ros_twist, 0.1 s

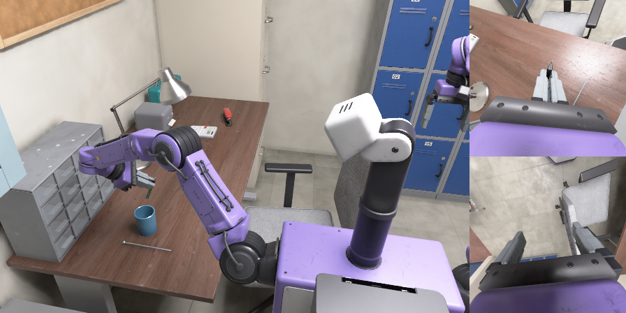R 518 -246 1183, 0 0 -100, 0 100 0, 94. L 379 614 948, 51 -51 -70, -86 -35 -37, 8. Camera -494 156 1670, 82 16 -55, 20 -98 0

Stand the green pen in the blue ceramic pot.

right_twist: {linear: {x: 0.000, y: 0.000, z: 0.000}, angular: {x: 0.00, y: 0.00, z: 0.00}}
right_gripper: {position: 0.094}
left_twist: {linear: {x: -0.068, y: 0.003, z: -0.055}, angular: {x: -0.21, y: -0.01, z: 0.04}}
left_gripper: {position: 0.000}
